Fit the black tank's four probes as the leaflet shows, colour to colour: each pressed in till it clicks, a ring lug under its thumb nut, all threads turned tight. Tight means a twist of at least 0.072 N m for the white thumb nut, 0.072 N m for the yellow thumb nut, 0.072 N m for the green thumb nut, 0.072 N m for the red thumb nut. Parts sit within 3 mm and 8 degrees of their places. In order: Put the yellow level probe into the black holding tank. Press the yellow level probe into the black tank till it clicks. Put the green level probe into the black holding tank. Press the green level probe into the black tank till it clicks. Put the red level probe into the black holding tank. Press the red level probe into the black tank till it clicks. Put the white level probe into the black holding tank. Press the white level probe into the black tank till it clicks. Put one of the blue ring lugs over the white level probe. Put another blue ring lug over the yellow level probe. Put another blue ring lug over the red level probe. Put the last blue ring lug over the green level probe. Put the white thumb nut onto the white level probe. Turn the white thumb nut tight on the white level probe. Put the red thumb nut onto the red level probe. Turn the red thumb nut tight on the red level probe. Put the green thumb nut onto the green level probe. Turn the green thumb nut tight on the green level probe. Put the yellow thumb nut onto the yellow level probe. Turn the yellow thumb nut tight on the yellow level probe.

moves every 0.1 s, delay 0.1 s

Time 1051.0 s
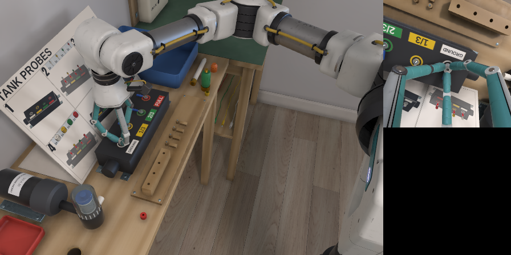C548 R457667391500600500435500424009t500490699i510506699m490505699e536604437

R500498498500579500500e500502500
R500498498500580500500
R500498498500580500500
R500498498500580500500e500502500
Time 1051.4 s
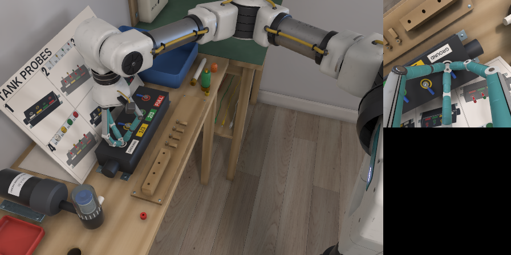C548 R457667391500600500400500503009t500490699i510506699m491505699e536605437

R500498498500580500500
R500498498500580500500i482490492m517491492
R500498498500579501500
R500498499500579501500e500502500
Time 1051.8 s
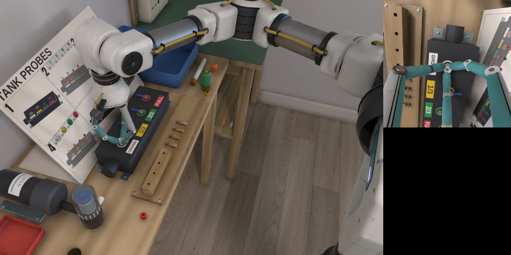C548 R457667391500600500440500580009t500490699i510506699m490505699e536606437

R500498499500579500500
R500498499500580500500
R500498499500567500500
R500498499500543500500
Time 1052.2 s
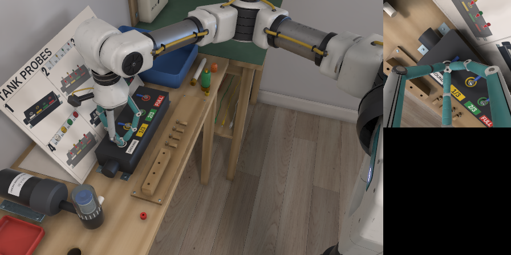C548 R457667390500600500524500597009t500490699i510506699m491505699e536607436

hold
hold
hold
hold
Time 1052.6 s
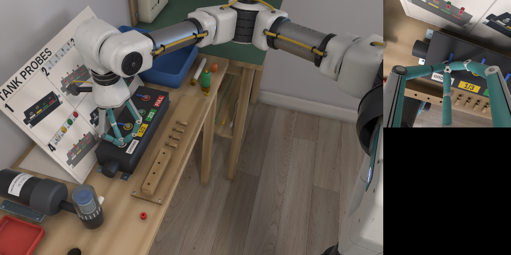C548 R457667390500600500549500587009t500490699i510506699m491505699e536608436

R500498499501476500500t500510497i486493495m513493495
R500498499501452501500t500503499i495498498m505498498e501496501
R500498499501433501500t500499500i501500500m500501500
R500498499500426500500t500499500i502500500m500501500
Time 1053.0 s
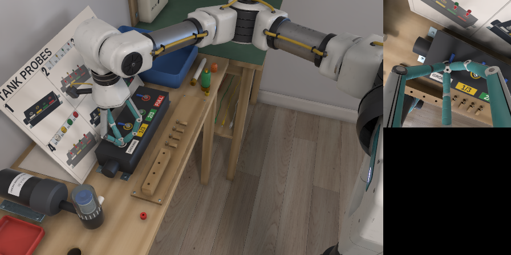C548 R457667391500600500521500598010t500489699i510507699m489506700e536607437

R501498499500424500500t500498500i503500500m500501500
R501499499500424500500t500498500i503501500m499501500e500496501
R501499499500424500500t500498499i502501500m498502499
R501499499501424500500
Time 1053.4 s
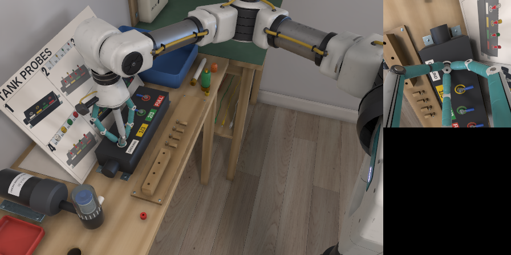C548 R457667391499600500441500581016t500486699i513507699m487507700e536606437

R500499499501423500500t500498500
R500499499501423500500e500497500
R501499499500423500500m500500501
R501499498500423500500
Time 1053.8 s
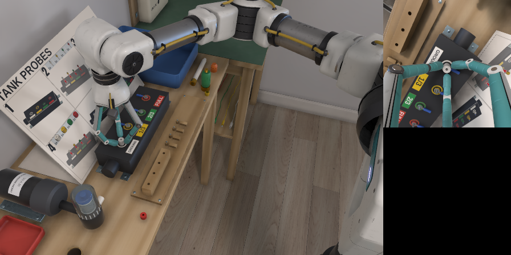C548 R457667391499600500400499508018t500484699i513508699m486508699e536605437

R501499498500423500500t500499500
R500499499501423500500e499497500
R500499499501424500500
R501499499501424500500
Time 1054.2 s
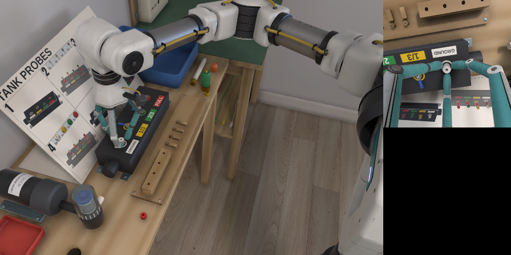C548 R457667391500600500429499429019t500484699i513508699m486508700e536604437

R501498499501424500500
R501498499501423500500e500498500
R500498499501423500500
R500499498500423500500
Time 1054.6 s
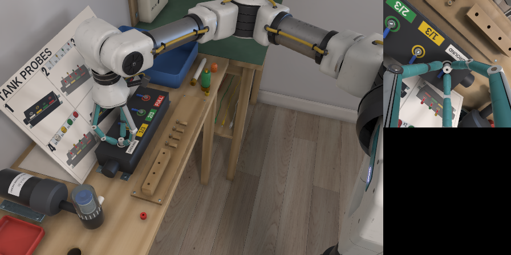C548 R457667391500600500507500400019t500483699i513508699m486508700e536603437

R500499498500423500500e500498500
R501499498500423500500
R501499499501423500500
R501499499501428500500
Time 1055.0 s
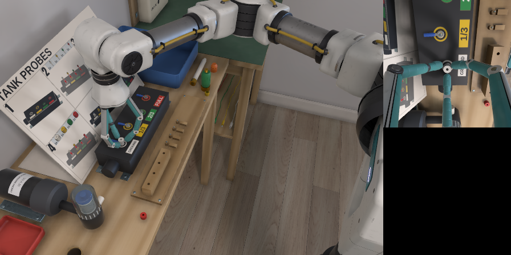C548 R457667391500600500580500441019t500483699i513508699m486508700e536603437

R501499499500448500500
R500499499500471500500
hold
hold
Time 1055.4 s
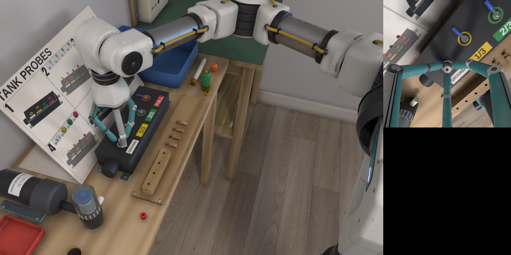C548 R457667391500600500600500492019t500483699i513508699m486508700e536603437

R501499498500499500500
hold
hold
Rt500504500i496498500m505497499
hold
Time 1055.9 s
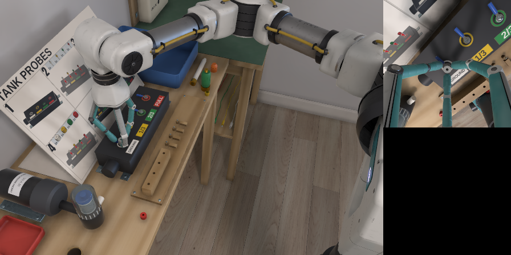C548 R457667391500600500600500494019t500484699i513508699m486508700e536603437

Rt500504500
Rt500504500i501500500m500500501
Rt500499500i499500500m501500500
Rt500504498i492496497m507496497
Rt500509496i486492494m514492493
Rt500514495i482489492m517490492
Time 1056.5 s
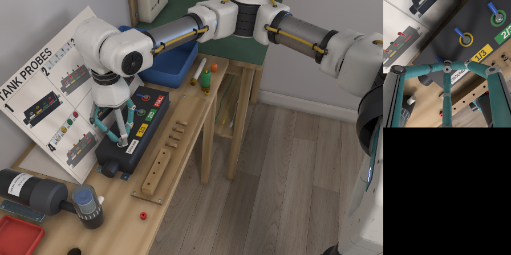C548 R457667391500600500600500494010t500488699i510506699m491506699e536603437

R500498499500513500500i484490493e501497501
R500498499500536500500t500512496m515490494
R500498499500557500500
R500498499500570500500
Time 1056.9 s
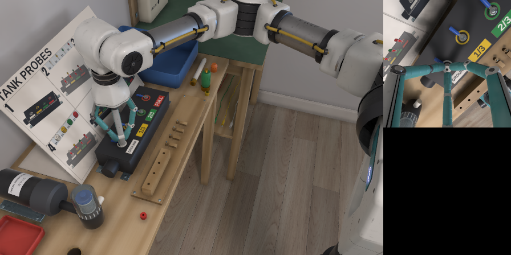C548 R457667391500600500593500464009t500489698i509506699m491506699e536603437

R500498499500574500500e500501500
R501498499500576500500
R501498499500577500500
R501498499500577500500
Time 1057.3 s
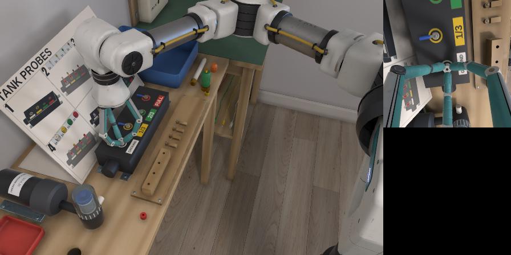C548 R457667391500600500536500407009t500489698i509506699m491506699e536603437

R501498499500577500500e499501499
R501498499500577500500
R501498499500577500500
R501498499500576500500
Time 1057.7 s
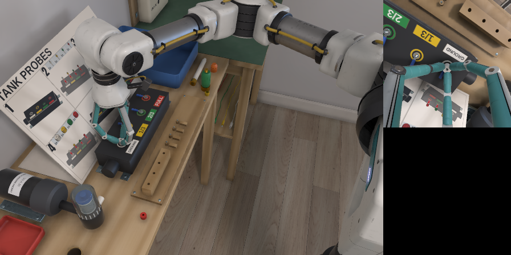C548 R457667391499600500452500412009t500489698i509506699m491506699e536604437

R501498499500576500500e499501499
R501498498500576500500
R501498498500577500500m515488493
R501498498499577500500e500502500
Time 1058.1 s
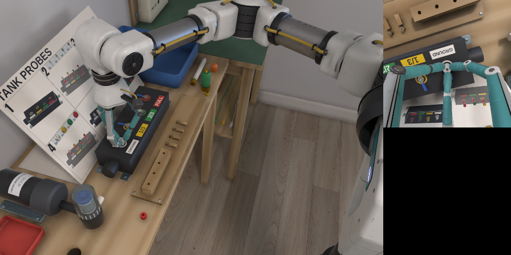C548 R457667391500600500402500478009t500489698i509506699m491506699e536605437

R501498498499577500500
R501498498499577500500
R501498498500577500500
R501498498500577500500e499502499
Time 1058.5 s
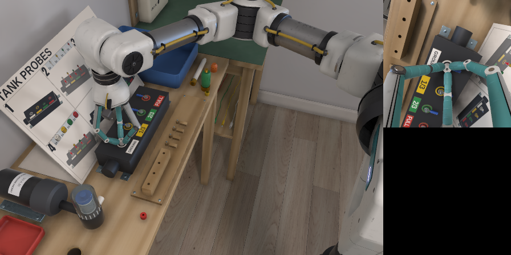C548 R457667391500600500420500560009t500489698i511504699m492506699e536606437

R500498498500576500500i482493493m513487493
R500498497500576500500i480495493m512487494
R499498498500577500500i479497493m510485494
R500498498500577500500i480500494m510483493e500503500
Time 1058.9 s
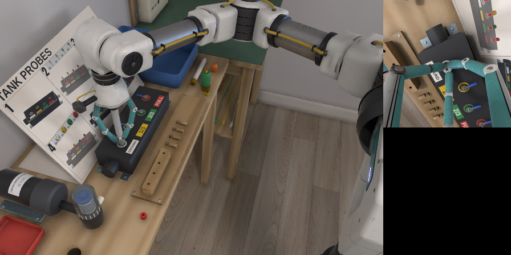C548 R457667391500600500493500600009t500489698i511500698m494509699e536607436

R501498499500564500500i480502494m509480493
R501498499500541500500i480504494m508479493
hold
R502498498500507500500t500512496i481508495m507477493
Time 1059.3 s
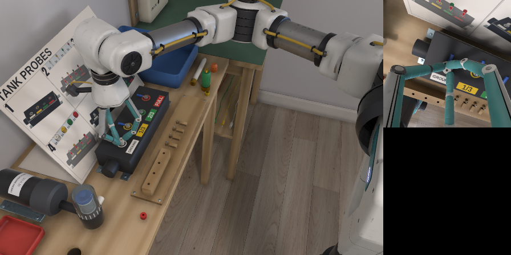C548 R457667391500600500547500588008t500489698i509499698m494510699e536607436

hold
hold
hold
R502498497500478500500t500509497i488499496m509489495
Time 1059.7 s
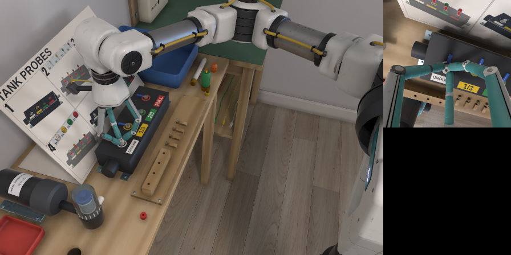C548 R457667391500600500549500587008t500489698i508505699m494509699e536607437

R502497497501456500500t500503499i496500499m502494499
R502497497501438500500t500499500i501500500m499500500e500496500
R502497498501431500500t500499500i501500500m499500500
R502498498500429500500t500498500i501500500m499501500
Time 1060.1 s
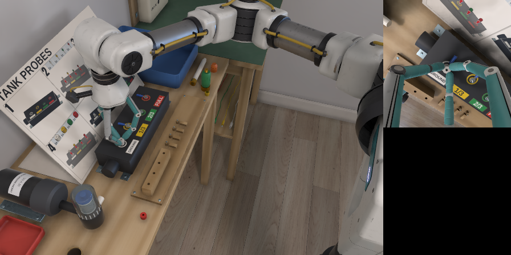C548 R457667391500600500496500600012t500488699i510507699m492510699e536606437

R501498499500430500500t500498500i501500499m499501499
R501499499500430500500t500498500m499501499e500498501
R500499499500430500500t500499500i501499499
R500499499501430500500t500501500
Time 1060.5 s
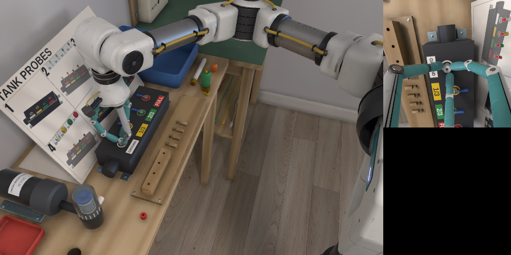C548 R457667391499600500426500568015t500485699i511507698m491511698e536605437

R500499499501430500500
R501499498501431500500e500497500
R501499498500434500500t500499500i502501501m498500501
R501500499500452500500
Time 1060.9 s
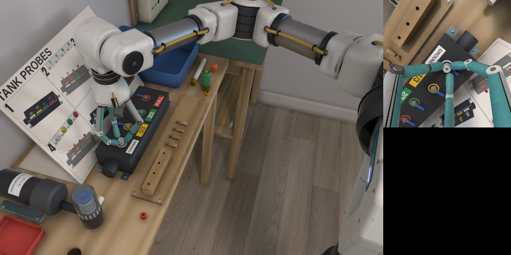C548 R457667390499600500400499497015t500486699i512506698m491511699e536605437

R500502499i502502501m496498501
Rt500499500
Rt500499501i501501500m497498500
Rt500499501
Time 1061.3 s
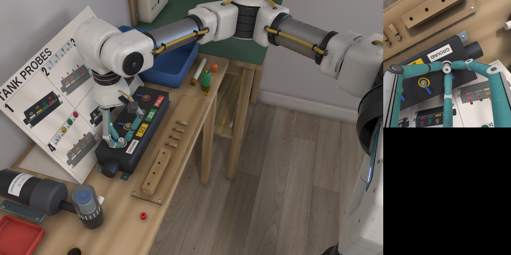C548 R457667391499600500404499474019t500484700i514508699m486509699e536605437

R501499499m499499500
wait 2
Rt500506500i496498500m504497500
hold
Rt500506500i496498500m504497500
Rt500500499i496498500m504497500
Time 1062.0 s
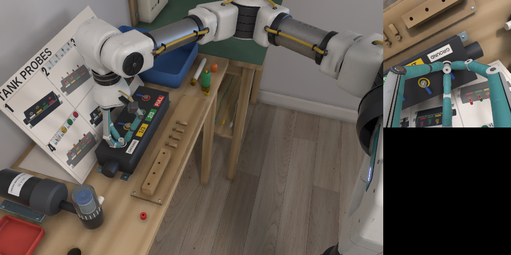C548 R457667391499600500404499474012t500488700i511506700m489506700e536605437

Rt500506498i495497498m506497498
Rt500512495i488493494m513493494
Rt500518493i481489490m520489490
Rt500518493i480489491m520488490
R500498499500505500500
R499498500500514500500
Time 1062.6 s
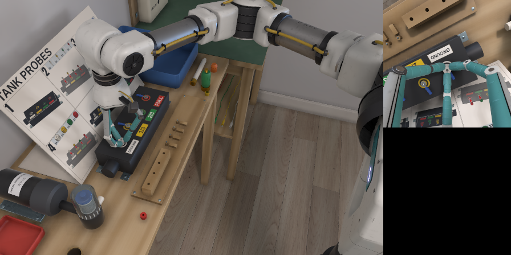C548 R457668391500600500403500475008t500490699i509505698m490506699e536605437

R499498500500523500500i481490492
R499498500500528500500i480491492
R499498500501530500500
R499498500500531500500i478493491m517486491e499499499
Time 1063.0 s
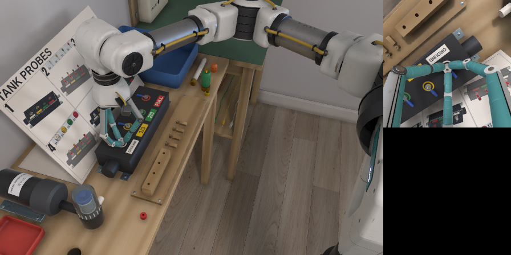C548 R457668391500600500400500502009t500490699i511502699m493507698e536606437

R500498499500531500500i476495491m515484492
R500498499500532500500
R500498499500532500500i475498491m513483492
R500498499500532500500m512482492
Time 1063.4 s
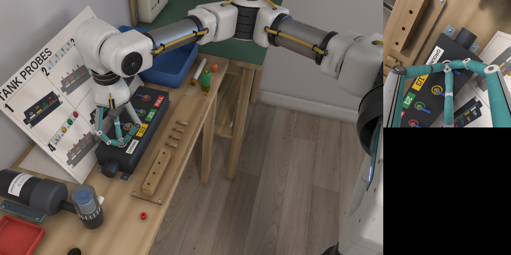C548 R457668391500600500407500536009t500489699i512503699m495508698e536605437

R500498499500531500500m510480493
R500498499500531500500
R500498499501526501500i474498491m509479493
R500498498501517501500
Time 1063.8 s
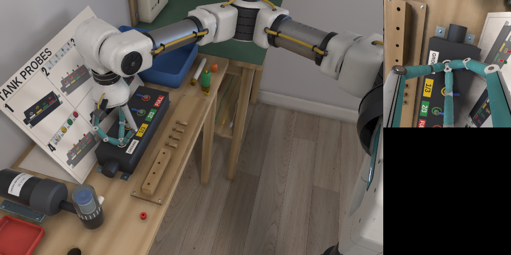C548 R458668391500600500424501565008t500490699i513503699m492503698e536606437

Rt501516494i473499490m514487492
R499498499
hold
R499498499500501500500t501516494i472500490
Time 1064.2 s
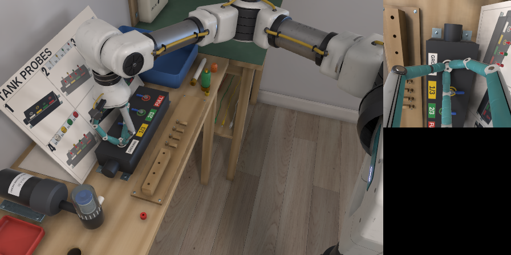C548 R458668391500600500429500570008t500490699i513503699m492503698e536606437

Rt501512496i479499493m510490495
Rt500504499i493500498m504497499
Rt500499500i501500500m499500500
Rt500499500i501501500m499500500
Rt500498500i501502500m498500500
Ri501502500m498501500
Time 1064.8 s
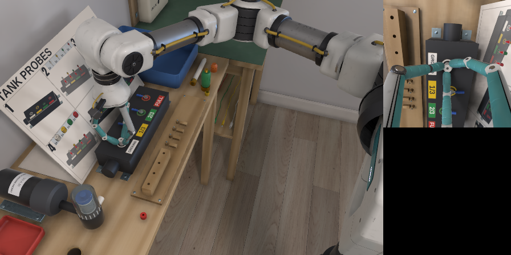C548 R457668391500600500429500570013t500487699i515503699m491504699e536606437

Rt500499499m498501500
hold
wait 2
R501499499500497500500e500496501
R501499498500480500500
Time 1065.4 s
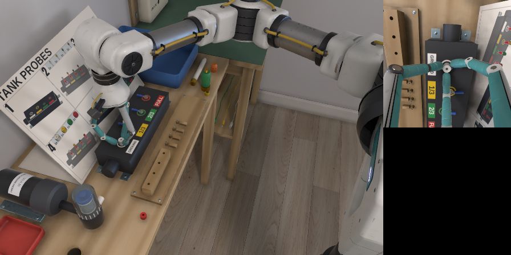C548 R457667391500600500429500570016t500485699i516505699m489505699e536606437

R501498497500462500500
R501498497500447500500
R500499498500441500500t500499501i499501500m498501500
R500499498500438500500i499502500m498502500
